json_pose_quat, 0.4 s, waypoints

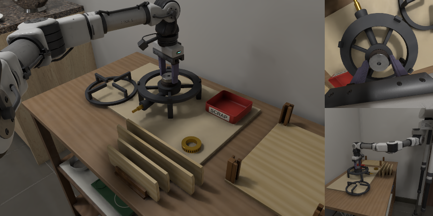R 824 216 872, 0 0 -100, 17 98 0, 58. Base. Camera 242 -353 1329, 56 59 -59, 70 -71 -5
{"arm": {"position": [0.824, 0.216, 0.872], "rotation": [0.002, -0.087, -0.996, -0.001], "gripper": 0.058}, "base": [0.000, 0.000, 0.000]}

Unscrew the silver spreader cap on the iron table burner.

{"arm": {"position": [0.824, 0.216, 0.873], "rotation": [0.003, -0.512, -0.859, 0.000]}}
